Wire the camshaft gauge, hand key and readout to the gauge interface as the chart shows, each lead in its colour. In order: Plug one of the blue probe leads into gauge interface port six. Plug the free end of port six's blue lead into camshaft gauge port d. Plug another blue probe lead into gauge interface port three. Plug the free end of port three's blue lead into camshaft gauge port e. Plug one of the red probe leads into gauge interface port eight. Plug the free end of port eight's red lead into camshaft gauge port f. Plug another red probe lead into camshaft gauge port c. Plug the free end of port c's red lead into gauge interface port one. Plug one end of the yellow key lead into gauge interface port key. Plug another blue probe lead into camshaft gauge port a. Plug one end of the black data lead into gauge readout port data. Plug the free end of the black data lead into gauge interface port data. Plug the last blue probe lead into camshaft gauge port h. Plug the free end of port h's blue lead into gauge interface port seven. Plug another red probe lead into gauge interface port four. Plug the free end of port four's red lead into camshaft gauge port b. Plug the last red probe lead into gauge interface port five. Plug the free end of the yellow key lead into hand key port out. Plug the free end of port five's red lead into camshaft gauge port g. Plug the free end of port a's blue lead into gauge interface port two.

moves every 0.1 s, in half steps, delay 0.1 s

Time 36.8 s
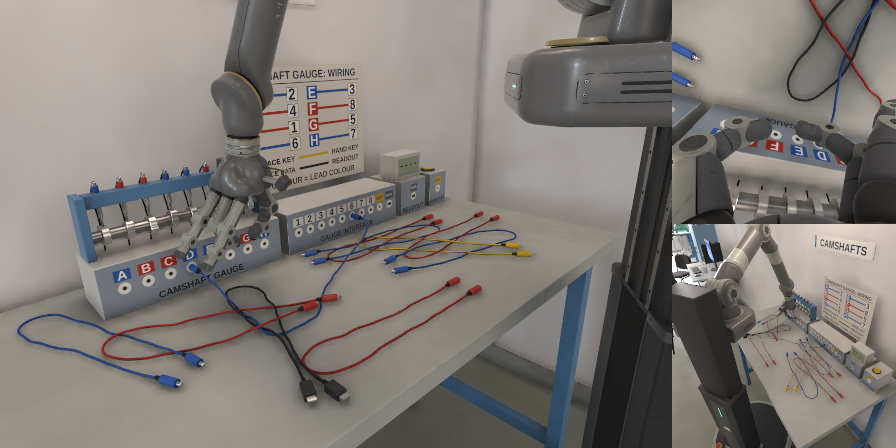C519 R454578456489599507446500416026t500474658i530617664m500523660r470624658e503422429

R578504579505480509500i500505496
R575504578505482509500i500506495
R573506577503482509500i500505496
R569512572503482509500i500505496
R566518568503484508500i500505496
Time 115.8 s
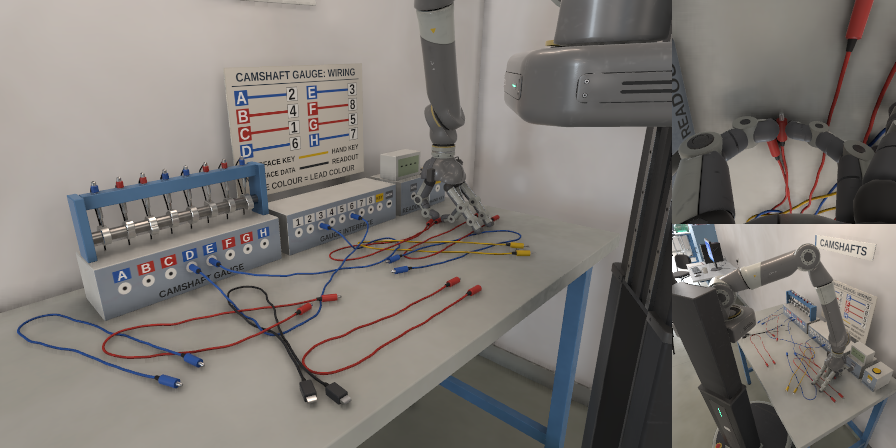C519 R566600539500600500573500432005t500483657i530622659m500511659r470622660e550444494

R500498500t500504498i500494505m500494497r500493505
R500494500t500505498i500496504m500493496r500493505
R498488501t500506498i500495504m500491496r500492506
R498482501t500506497i500495504m500491495r500492505
R499474498t500507497i500497502m500490495r500493504
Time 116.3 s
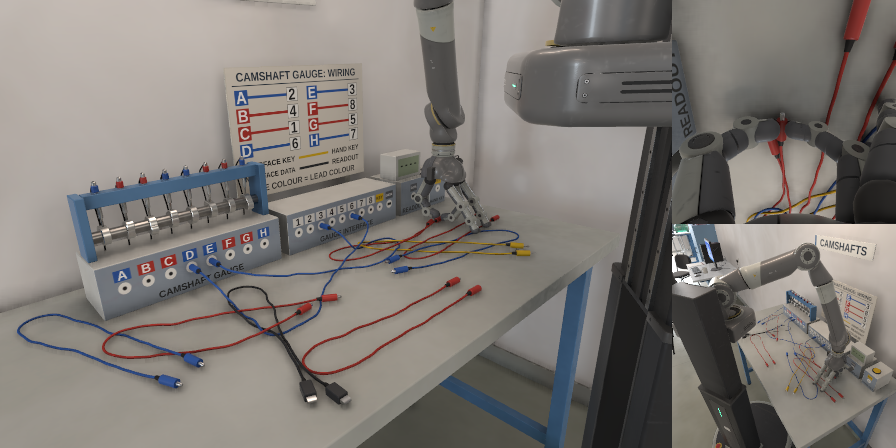C519 R566599539500600500573500432005t500483657i530615665m500511659r470615664e549443494

R501470497t500508496i500497502m500488494r500495503
R502470499i500499501m500488493r500497502
R500480500t500509495i500498501m500487492r500497502
Rm500486492r500496502
Ri500499500m500485492r500496502
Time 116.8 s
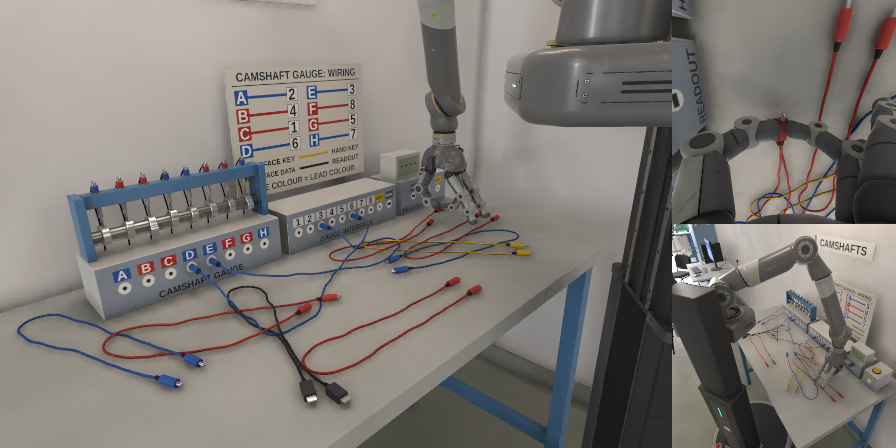C519 R566592539500600501573500432004t500484658i530610669m500511660r470607670e549437492

Rt500510495i500497502m500484491r500496502
Rt500510494i500495503m500484490r500497502
R504498494t500511494i500494503m500483490r500497502
R516492480t500511493m500483489r500497502e519482500
R531488460t500512493i500496502m500482488r500496502e532470500
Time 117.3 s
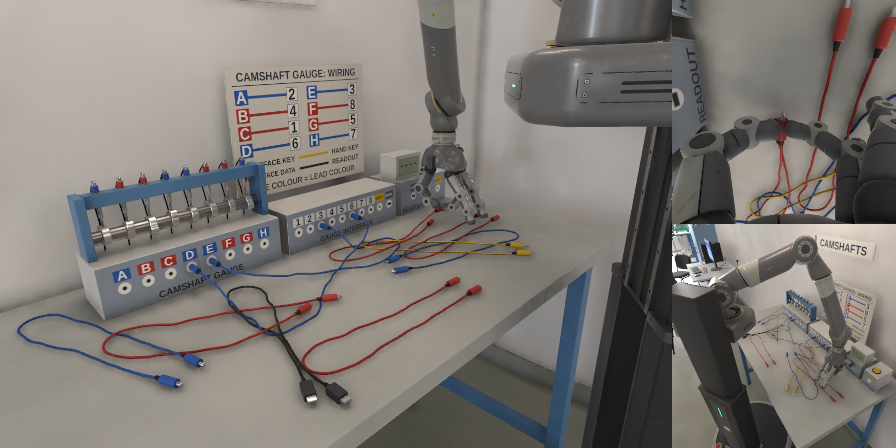C519 R566592539500600500573500432004t500484658i530605672m500511660r470601673e549437491

R544490438i500494503m500481488r500496502e547462501
R551496421e562460502
R553500414e578466505
R549506416i500497501r500498501e587476508
R541518427498500501500e589492512
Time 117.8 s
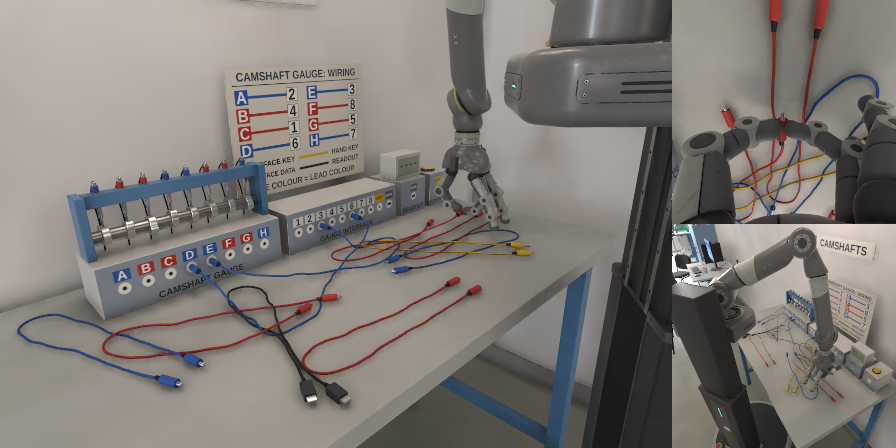C519 R578590521500600501573500432003t500484658i530597675m500511660r470597675e564427492

R531528443
R518530466
R507528485
R502524495
R501518497
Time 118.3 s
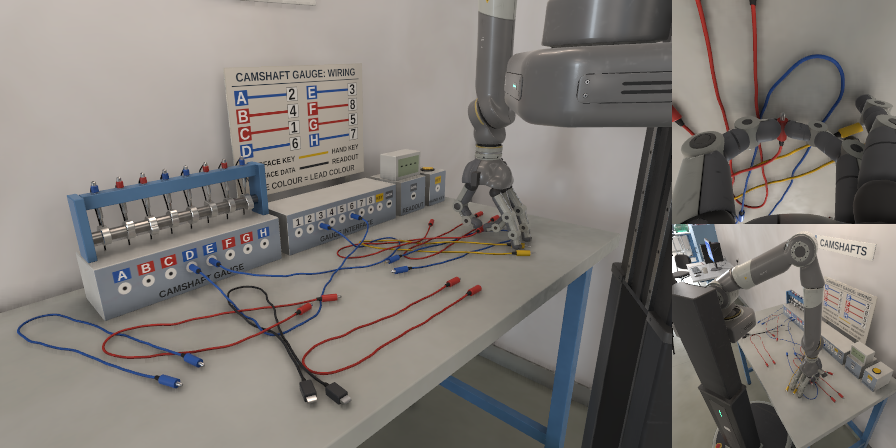C519 R585597508500600500573500432003t500484658i530594676m500511660r470595676e582430496

R499512498500500500500
hold
hold
hold
hold
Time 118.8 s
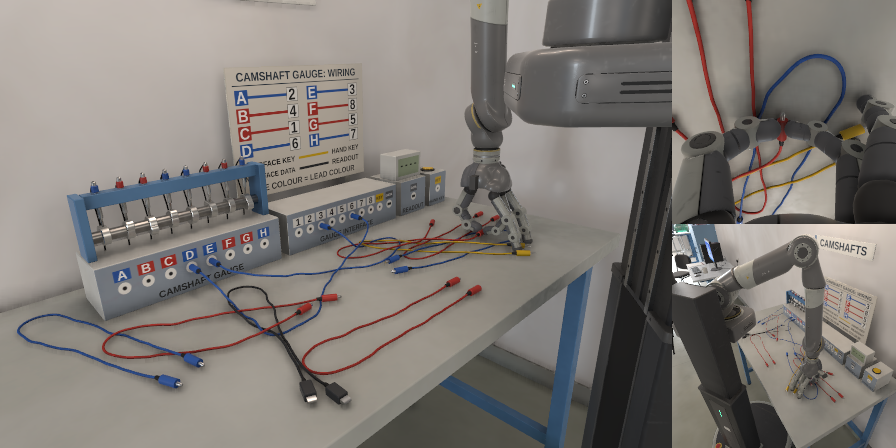C519 R585598508502600498573497431003t500484658i530595676m500511660r470596676e577431496

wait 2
R502506499t500508495m500487492
Rt500502499m500496498r500499500
R501504497t500499500i500500501m500501500r500500501
R501502497t500497500i500499500m500502500r500500501
R502496499t500496500i500499500m500504500r500499500
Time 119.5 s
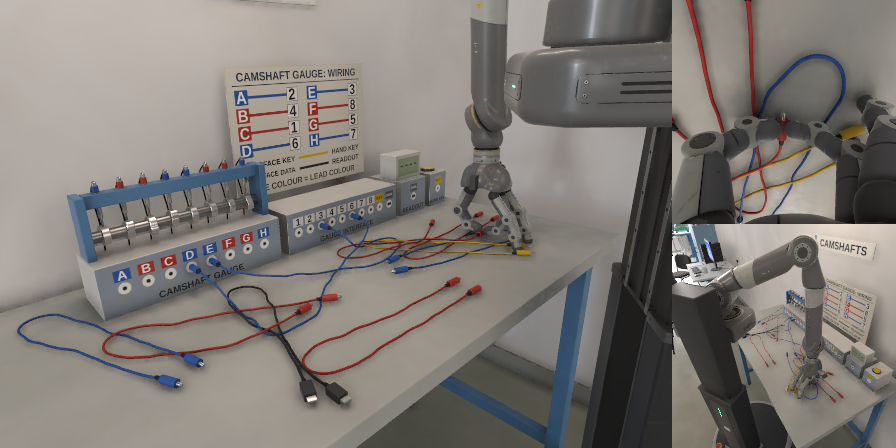C519 R585598508502600498573497431004t500484658i530596676m500511661r470596675e577431496

R500486500t500495500i500501499m500505500r500502499
R500466500503500503500t500497500i500515492m500505500r500512493
R500446500503496501500t500499500i500521488r500519489
R500436500501480502500t500501500i500517490r500516490
R498436501501458502500i500515489r500516489
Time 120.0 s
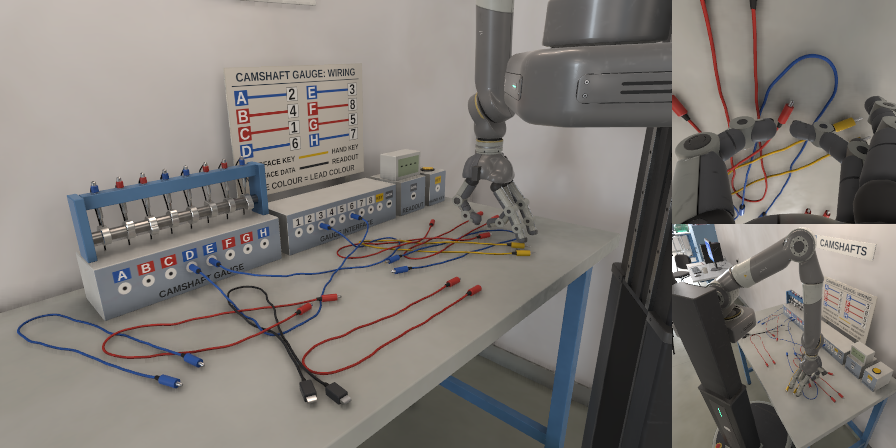C519 R585591508501600500574499432015t500479658i530607669m500517661r470607670e578424493

R500454500500438500500i500510493r500511491
R502476499499424498500i500508494
R500486500498420501500r500504497
R499488503498420501500i500501499
R501486502500420500500r500501499
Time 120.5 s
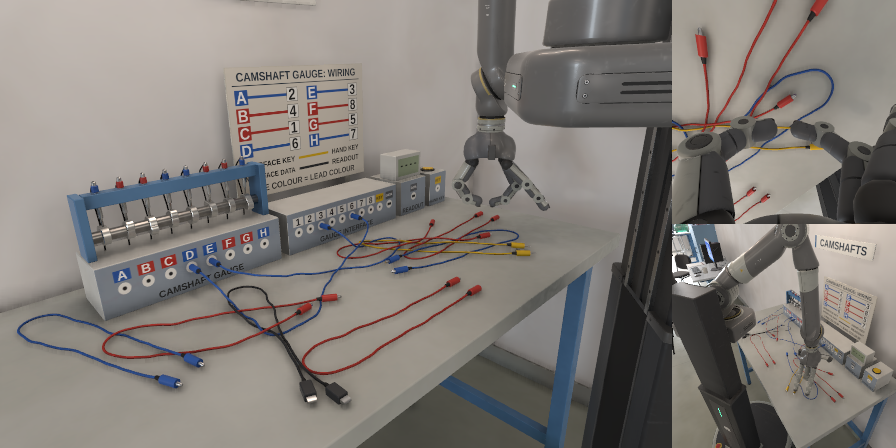C519 R585580507500600500599500485015t500480658i530624657m500518661r470623658e578415486

R499486498500418500500
R499488498500420500500i500502498
R500488500500420500500i500503497
R500486500498420501500
R499486498497420499500
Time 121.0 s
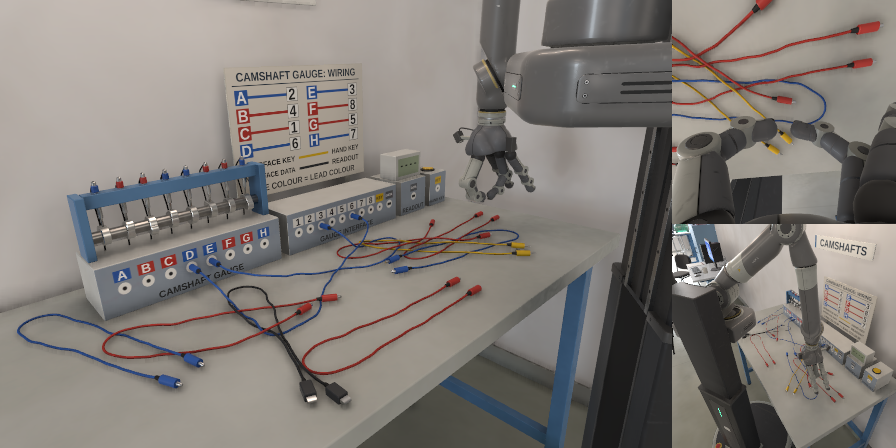C519 R585577508500600501585499553015t500480658i530622659m500518661r470624657e582411484

R499488498499420498500
R497488499500420500500i500504496
R500486500500420500500
R500486500500420500500
R499488498498420501500
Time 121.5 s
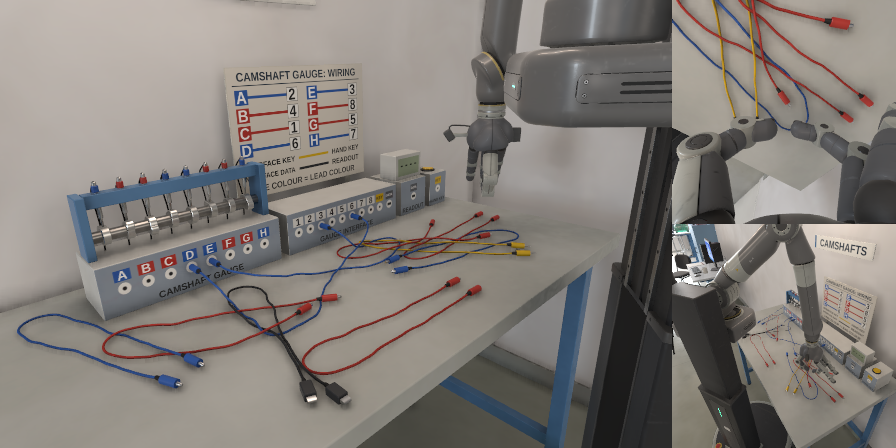C519 R585573507501600501514499599015t500480658i530622659m500518661r470624657e586408482

R497488497498420501500e529492492
R495494498500420500500e524496496
R494504494500424500500
R490532491500442500500
R489558493500462500500
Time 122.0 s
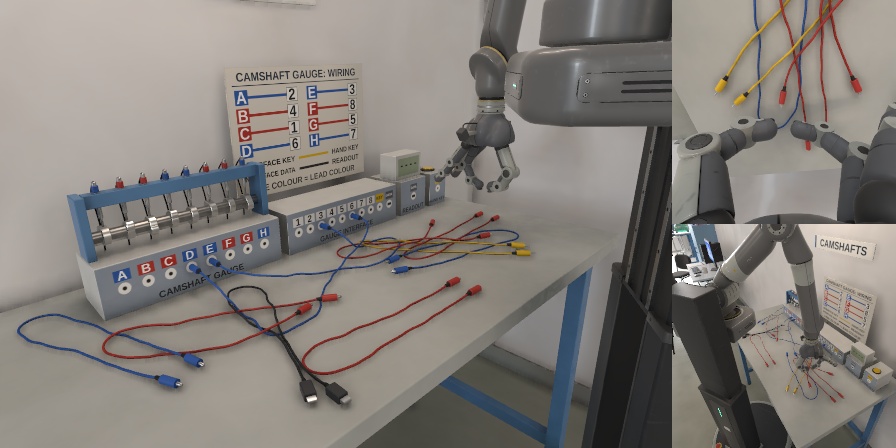C519 R584571507500600500441500581015t500480658i530622659m500518661r470624657e592407480

R492560496500480500500
R497548497
R499526496
hold
hold
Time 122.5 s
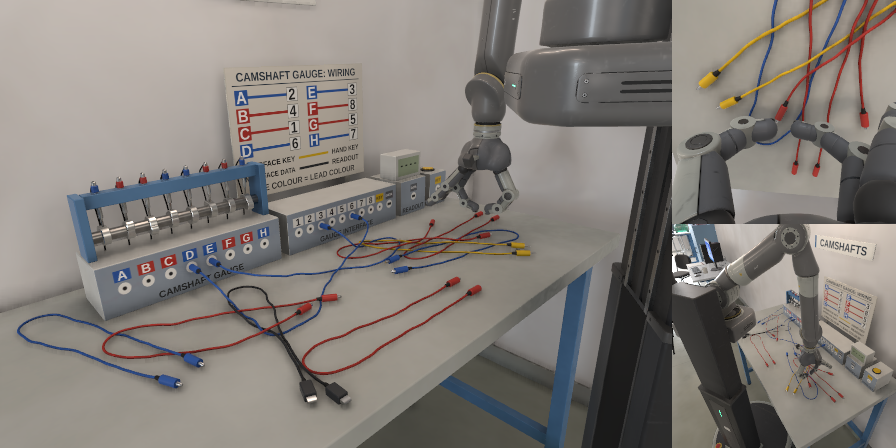C519 R582584505500600500427500568015t500480658i530622659m500518661r470624657e587417489

hold
R496526499500504500500t500497500m500503500
R493550498
R492556501499504498500
R494546500500504500500
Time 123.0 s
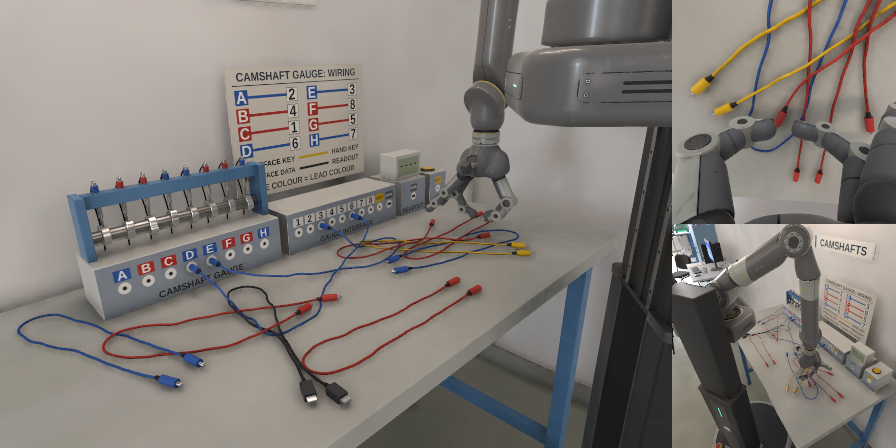C519 R581589505500600500428500570018t500478658i530622659m500520661r470624657e584422492

R497536499
R499528498m500500499
R498520501
R500514500
hold
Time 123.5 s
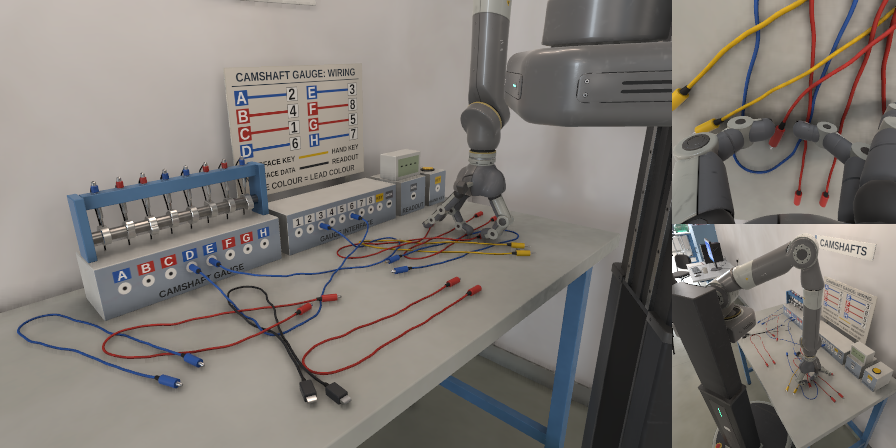C519 R580599505500600500429500571020t500477658i530622659m500520660r470624657e580431496

hold
hold
hold
R499502498t500505500i500503498m500495501
hold
R500502500t500505500m500495500
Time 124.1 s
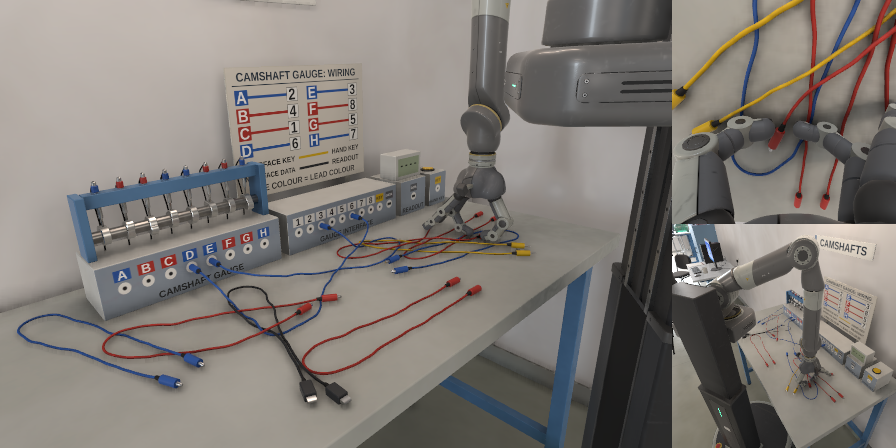C519 R580600505500600500429500571019t500478658i530623659m500520660r470624657e580432497

Rt500504500m500494500
Rt500503500m500494500
Rt500504500m500495500
Rt500504499m500494499
Rt500499499m500494499
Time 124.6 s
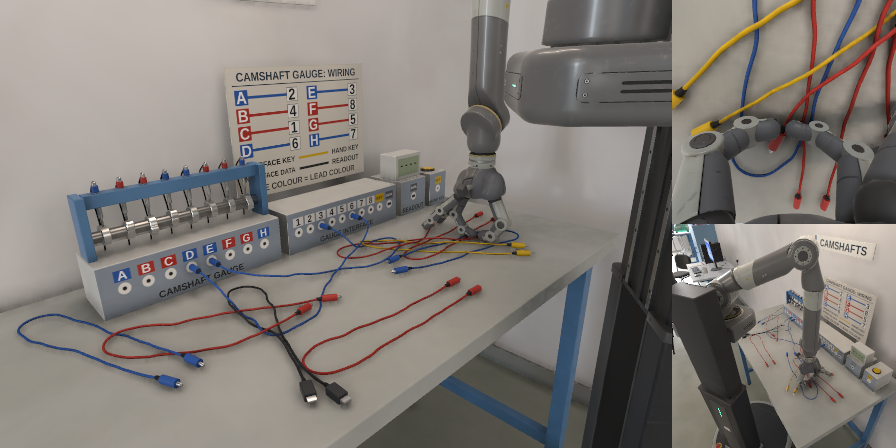C519 R580600505500600500429500571005t500483658i530624657m500512661r470624657e580433497

R500498500t500501499i500499501m500496498r500499501
R500496500t500503498i500493506m500495497r500494505
R500492500r500493506
R499486498t500504498i500492506r500492506
R499478498i500492506m500496498r500492506
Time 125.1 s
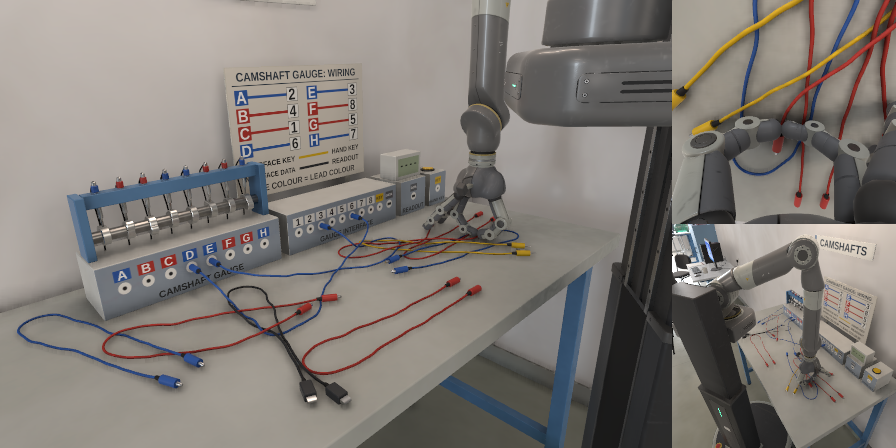C519 R580599505500600500429500571000t500485658i530620661m500507659r470620661e580432497

R500470500t500504498i500492506r500492506
R501470502i500492505r500492505
R502474499i500492505r500492505
R499484498i500492505r500492505
Ri500492505m500495497r500492505
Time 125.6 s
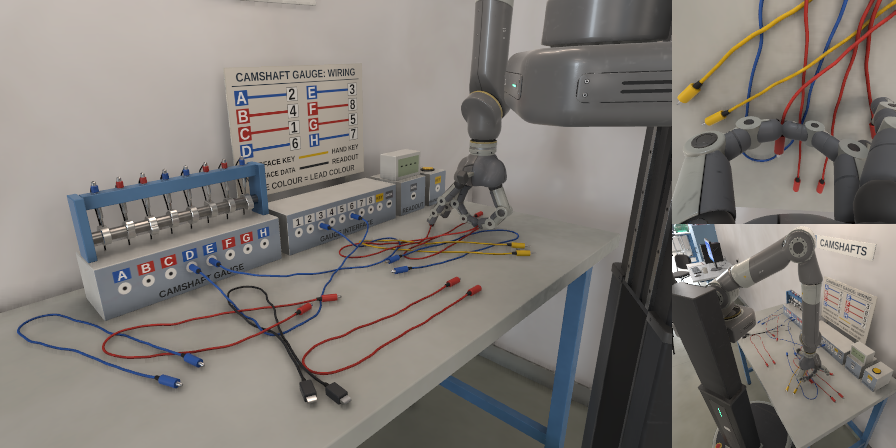C519 R580592505500600500429500571000t500486658i530608669m500507659r470608669e582425493

Ri500492504r500492504
Rr500493503
R499496503i500496502r500495502
R489474506i500497501
R477450512500498500500
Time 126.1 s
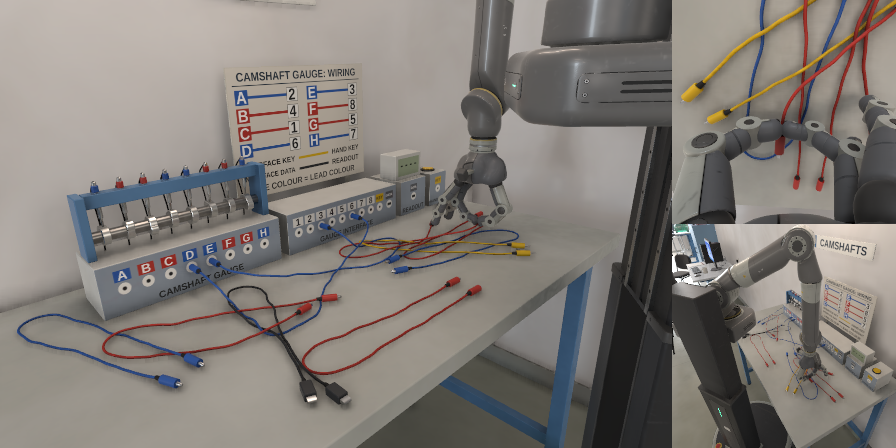C519 R580591505500600500429500571000t500486658i530598675m500507659r470597675e582424493

R455440511499478498500
R437442509501456497500t500504498r500499501
R430454511502438499500m500493497
R432470513500426500500t500505498m500492496
R433480514500422500500t500506497m500491495
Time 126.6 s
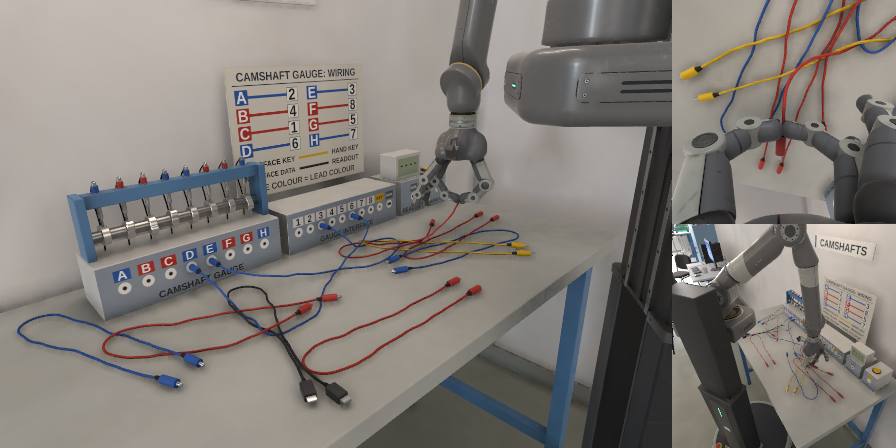C519 R567577508501600501412500547000t500486657i530595676m500507660r470596676e579412485

R431484515502422499500t500507496m500490494r500499500
R429488514502422499500i500499501m500489493e497506503
R429492514503422501500e503514509
R432502519503422501500e501522516
R434516523503424501500
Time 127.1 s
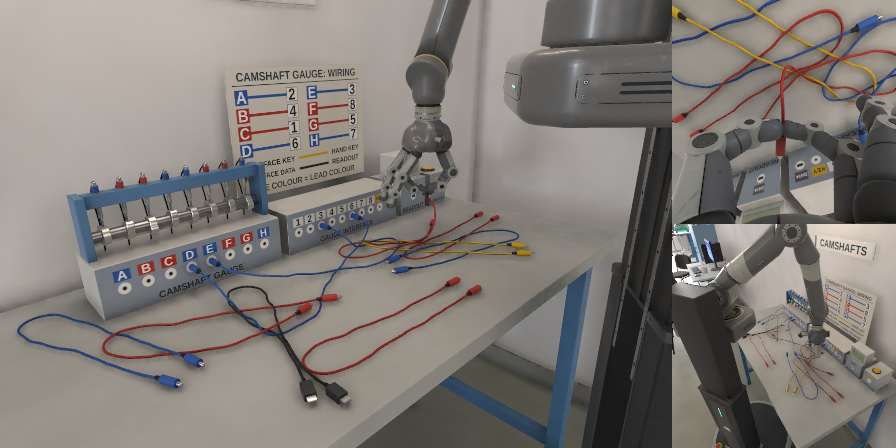C519 R548573512500600503404500473000t500487658i530595676m500507660r470594676e578413485

R433538527501434502500
R438554530501450502500
R457562528501472502500
R472558524
R484544516503500501500
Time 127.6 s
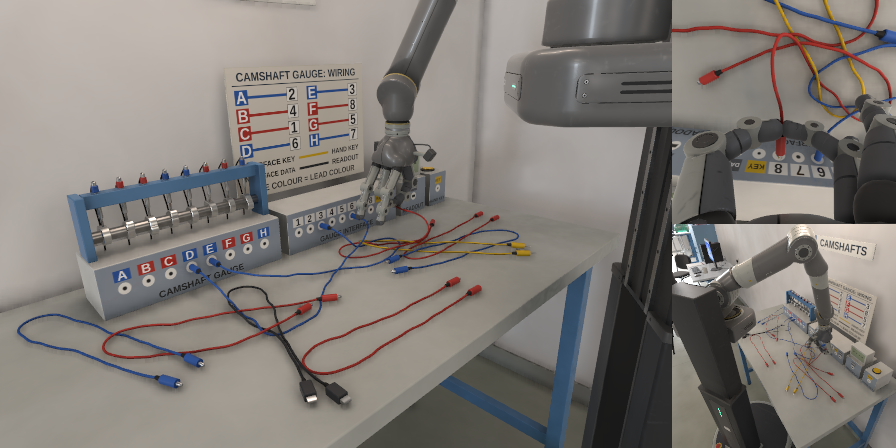C519 R532584519498600502431500427000t500487658i530594677m500507660r470594676e575428494

R491530510
R496516506
hold
hold
hold
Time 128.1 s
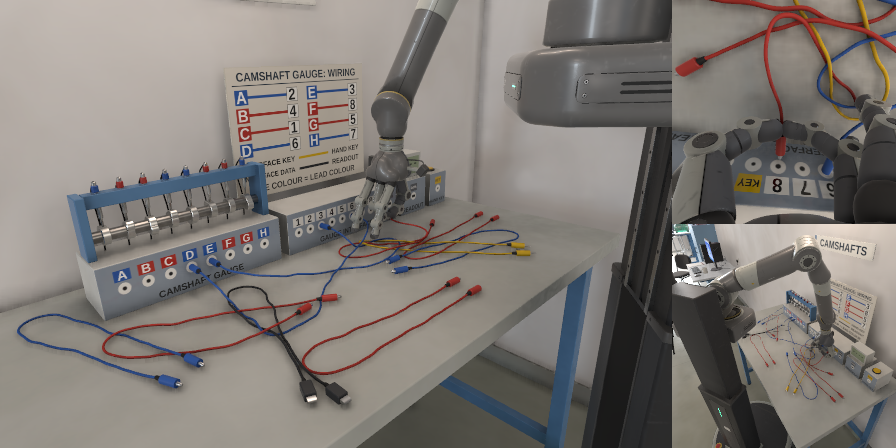C519 R529592522497600503432500427000t500487658i530594677m500507660r470594676e571435497

R494502506
R488504515
R490502514
R492500509
R494500506
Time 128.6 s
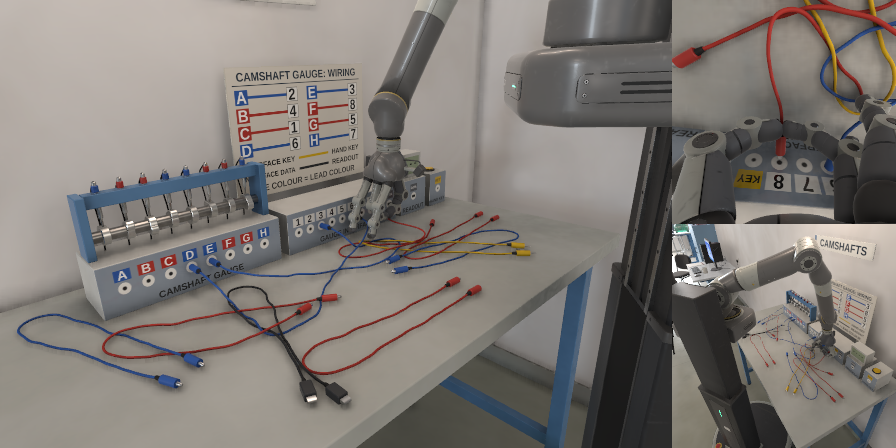C519 R527592524497600503432500427000t500487658i530594677m500507660r470594676e571437498

R493498504
R494494502
R494488500
R493484498
R493482498
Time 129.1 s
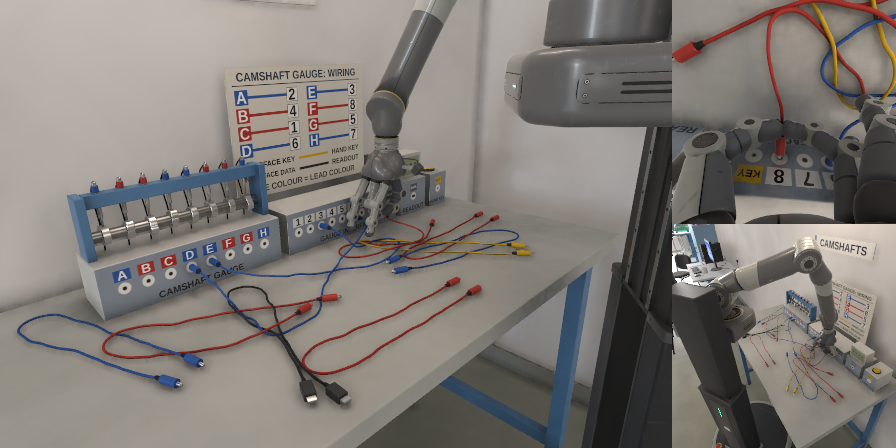C519 R526591525497600503431500427000t500487658i530594677m500507660r470594676e571437498

R493488498
hold
R496496501
hold
hold
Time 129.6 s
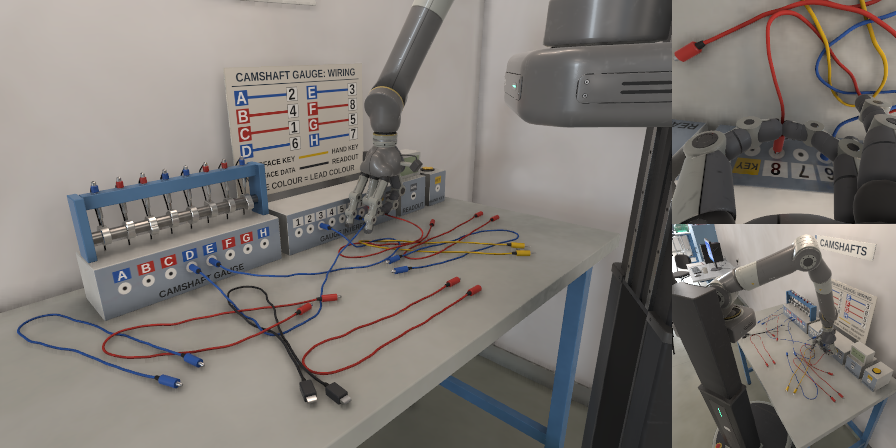C519 R525589524497600503431500427000t500486658i530594677m500507660r470594676e571435497

R494498506
R491498511
R487496517
R484496520
R482496521
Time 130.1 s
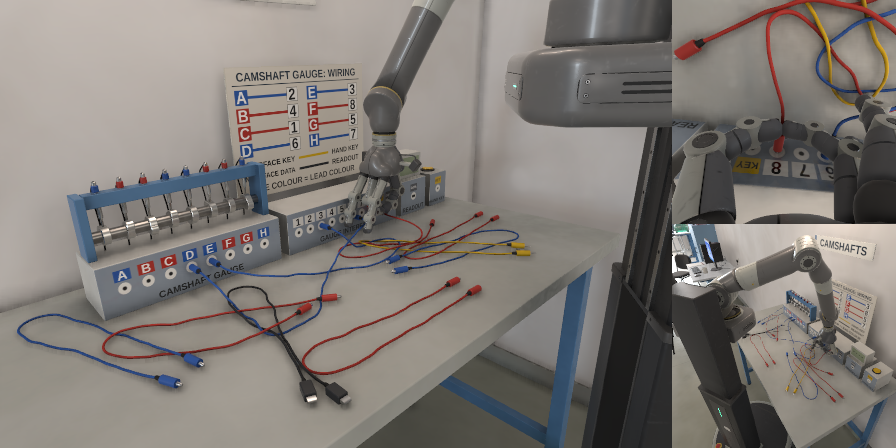C519 R525589525498600502431500427000t500486658i530594677m500507660r470594676e571436497

R480496522
hold
R489494512
R494496506
R498496501
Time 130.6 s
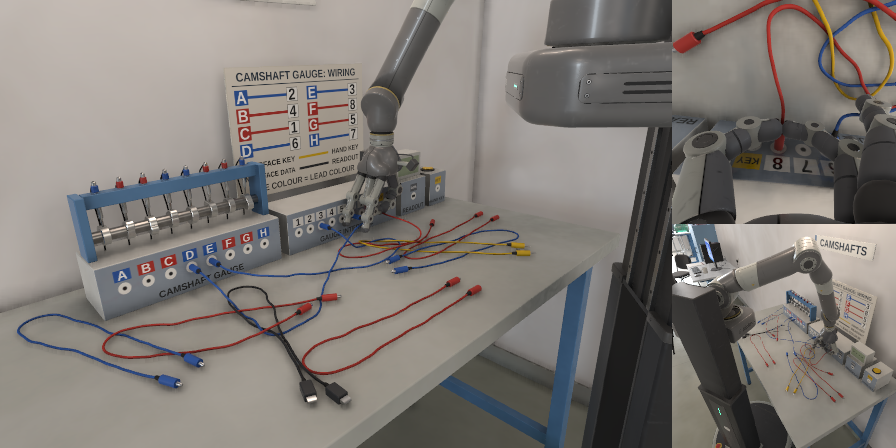C519 R524589526498600502431500427000t500486659i530595676m500507660r470594676e571437498

R501496497
R502496495
R504496494
hold
hold
